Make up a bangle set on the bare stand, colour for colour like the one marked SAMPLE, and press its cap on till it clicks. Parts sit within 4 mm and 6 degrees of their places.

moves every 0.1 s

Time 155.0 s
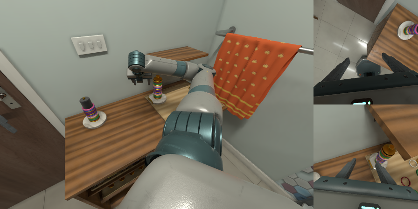C542 R480603416497577564600501503077e563574383 L378580291500600500540500591128e372536209 E434541

R561527507501504499500e546551464
R562529507e552535459
R562529506e553530454
R562530506
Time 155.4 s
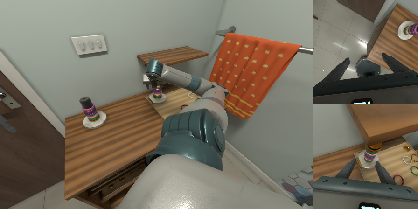C542 R500613419499577564600501501077e580591369 L378580291500600500540500591128e372536209 E434541

R561530505
R560530505e537536443
R559530505e532534442
R560530507501502499500e529528444
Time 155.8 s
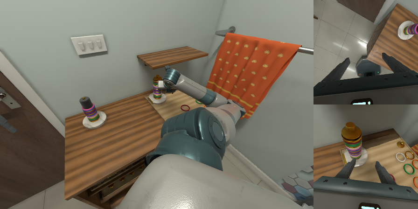C542 R522624421499577564600501500077e595604348 L378580291500600500540500591128e372536209 E434541

R560529508e526519447
R561527511501504500500e521515453
R561524513501505500500e509524457
R561522517500507500500e502524467
